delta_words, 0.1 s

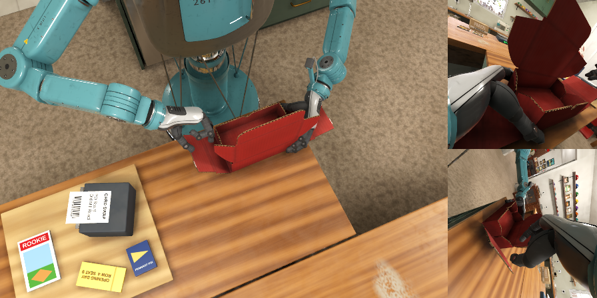R -61 807 333, 32 87 -39, 90 -15 41, 22, tips 15 21 124, 15 72 125, 6 44 74. L 150 910 416, -88 37 -30, -31 3 95, 96, tips 13 24 117, 21 -113 118, 4 -110 122. Base. Camera 930, -1 93 37, 100 1 0

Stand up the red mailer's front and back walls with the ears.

R right 7 near 4 tipaway 0 close 1i500500500m500500500 L right 0 tipaway 0t500486505i499508503m501508502 B500500500
